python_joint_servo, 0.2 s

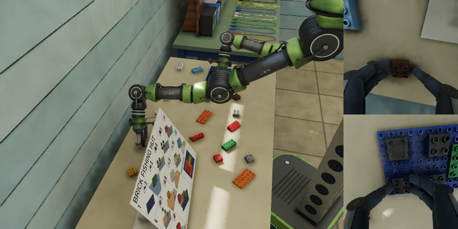R joints -21 34 63 38 -101 87, 594 47 768, 3 -3 -100, 50 -86 4, 25, tips 0 -20 144, 12 22 146, -12 22 146. L joints 38 47 38 -40 -89 -84, 539 667 766, 0 0 -100, -67 75 0, 46, tips 0 32 145, 12 -31 146, -12 -31 147. Torso joints 540. Base. Camera -234 1116 1724, 57 -47 -67, -66 -75 -4
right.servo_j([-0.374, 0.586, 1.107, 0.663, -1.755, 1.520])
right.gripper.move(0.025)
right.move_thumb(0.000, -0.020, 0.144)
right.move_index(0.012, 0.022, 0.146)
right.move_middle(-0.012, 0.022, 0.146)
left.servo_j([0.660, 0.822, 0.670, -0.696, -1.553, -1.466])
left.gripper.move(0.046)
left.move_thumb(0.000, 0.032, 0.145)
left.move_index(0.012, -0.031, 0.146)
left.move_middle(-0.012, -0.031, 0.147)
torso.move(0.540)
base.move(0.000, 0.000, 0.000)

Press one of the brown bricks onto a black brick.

right.servo_j([-0.373, 0.582, 1.115, 0.666, -1.763, 1.525])
right.gripper.move(0.011)
right.move_thumb(0.000, -0.015, 0.142)
right.move_index(0.012, 0.017, 0.145)
right.move_middle(-0.012, 0.017, 0.145)
left.servo_j([0.660, 0.823, 0.671, -0.696, -1.555, -1.467])
left.gripper.move(0.027)
left.move_thumb(0.000, 0.020, 0.145)
left.move_index(0.012, -0.019, 0.146)
left.move_middle(-0.012, -0.019, 0.147)
